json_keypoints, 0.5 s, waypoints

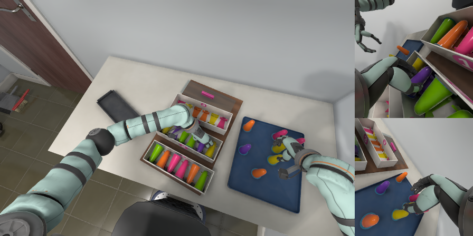R 468 -301 171, 0 0 -100, 98 21 0, 37, tips 12 14 104, 18 64 105, 3 65 106. L 453 -40 53, 1 -12 -99, 25 96 -11, 22, tips 13 -22 104, 18 -56 105, 3 -58 105. Base. Camera 237 -29 760, 39 17 -91, 31 -95 -5
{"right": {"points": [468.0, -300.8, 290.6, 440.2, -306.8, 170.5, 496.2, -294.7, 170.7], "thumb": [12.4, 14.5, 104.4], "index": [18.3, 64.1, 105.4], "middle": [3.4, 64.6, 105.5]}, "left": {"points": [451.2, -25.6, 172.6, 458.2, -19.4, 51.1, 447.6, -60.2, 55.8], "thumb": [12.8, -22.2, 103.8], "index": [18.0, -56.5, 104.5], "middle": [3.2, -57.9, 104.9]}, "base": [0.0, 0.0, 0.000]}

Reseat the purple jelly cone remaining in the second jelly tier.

{"right": {"points": [467.9, -300.7, 290.6, 439.9, -306.8, 170.6, 496.4, -294.6, 170.7], "thumb": [12.6, 13.4, 104.5]}, "left": {"points": [450.7, -25.6, 166.9, 456.2, -26.1, 46.2, 449.2, -53.1, 49.3], "thumb": [13.6, -31.8, 101.5], "index": [17.0, -49.5, 103.5], "middle": [4.2, -53.9, 103.9]}, "base": [0.1, -0.1, 0.000]}
